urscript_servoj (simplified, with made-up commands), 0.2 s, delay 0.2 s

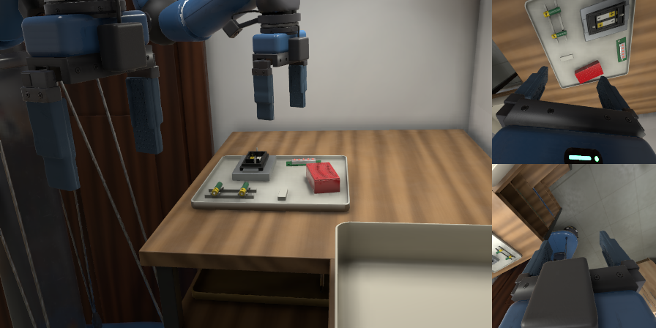R joints 13 24 91 0 -115 -13, 552 -322 208, 0 0 -100, 0 -100 0, 94. L joints -13 15 95 0 -111 8, 511 113 161, 0 0 -100, 10 100 0, 94. Torso joints 805. Base. Camera 873 -609 331, -50 81 -32, 86 51 -6
right: servoj([0.2203, 0.4130, 1.5948, -0.0003, -2.0077, -0.2202])
right: rq_move(0)
left: servoj([-0.2350, 0.2665, 1.6622, -0.0011, -1.9286, 0.1368])
left: rq_move(0)
set_torso([0.805])
set_base([0.000, 0.000, 0.0000])

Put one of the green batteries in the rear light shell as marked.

right: servoj([0.2203, 0.4141, 1.5922, -0.0003, -2.0067, -0.2201])
left: servoj([-0.3729, 0.1059, 1.6791, 0.0055, -1.7875, -0.4377])
left: rq_move(162)
